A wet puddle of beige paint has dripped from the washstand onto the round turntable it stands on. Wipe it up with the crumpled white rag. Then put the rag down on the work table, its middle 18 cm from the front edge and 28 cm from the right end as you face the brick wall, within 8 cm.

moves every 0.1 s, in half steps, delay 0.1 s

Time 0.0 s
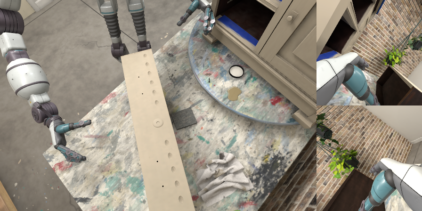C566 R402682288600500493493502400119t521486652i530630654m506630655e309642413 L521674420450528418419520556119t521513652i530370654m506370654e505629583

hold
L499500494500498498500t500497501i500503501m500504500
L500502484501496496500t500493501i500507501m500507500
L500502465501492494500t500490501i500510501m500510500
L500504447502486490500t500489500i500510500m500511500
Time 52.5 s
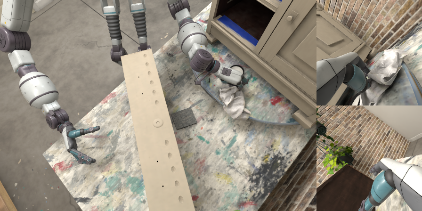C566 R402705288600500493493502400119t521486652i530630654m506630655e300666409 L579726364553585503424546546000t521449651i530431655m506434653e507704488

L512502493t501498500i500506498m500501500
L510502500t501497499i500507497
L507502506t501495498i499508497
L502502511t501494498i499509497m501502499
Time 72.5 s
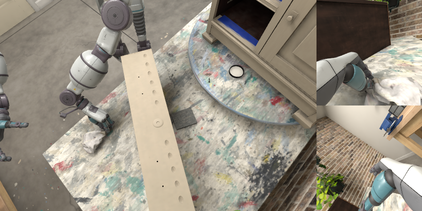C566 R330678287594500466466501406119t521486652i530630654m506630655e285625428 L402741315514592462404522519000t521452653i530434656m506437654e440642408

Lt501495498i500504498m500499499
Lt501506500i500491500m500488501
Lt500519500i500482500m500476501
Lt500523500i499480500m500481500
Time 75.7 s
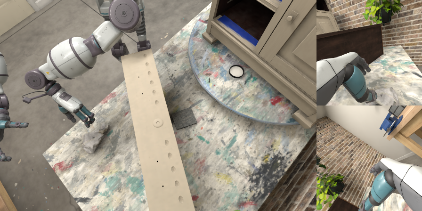C566 R330678287594500466466501406119t521486652i530630654m506630655e285625428 L385702314505591460405517526070t521487653i530397654m506397655e452632397

hold
hold
hold
hold
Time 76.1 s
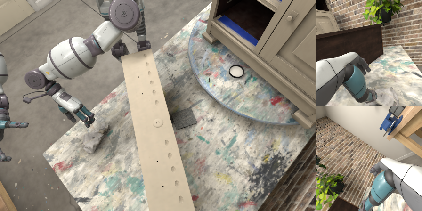C566 R330678287594500466466501406119t521486652i530630654m506630655e285625428 L385702314505591460405517526070t521487653i530397654m506397655e452632397

hold
hold
hold
hold
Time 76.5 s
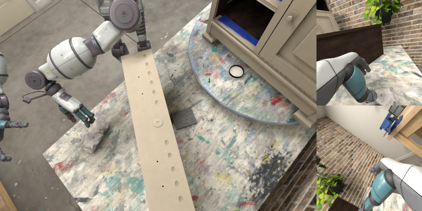C566 R330678287594500466466501406119t521486652i530630654m506630655e285625428 L385702314505591460405517526070t521487653i530397654m506397655e452632397

done
